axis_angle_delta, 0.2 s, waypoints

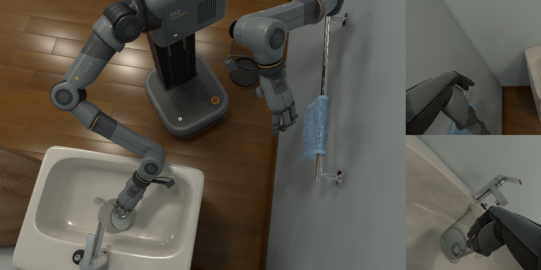R 533 -502 113, -3 -37 -93, 45 -83 32, 0, tips 17 36 123, 24 53 124, 6 51 123, -13 54 121. L 552 -14 487, 0 0 -100, -100 0 0, 96, tips 17 13 122, 29 -106 124, 6 -107 125, -18 -107 121. Camera 719 -315 1263, -24 15 -96, 50 87 1

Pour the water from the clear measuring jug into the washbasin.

right position: 0.0 0.1 0.1; rotation: -0.85 -0.53 0.05 0.8; thumb: 0.3 2.3 -0.9; index: -0.1 -1.1 -0.5; middle: 0.0 -0.4 -0.1; ring: 0.0 -0.6 -0.3
left position: -0.1 0.0 0.0
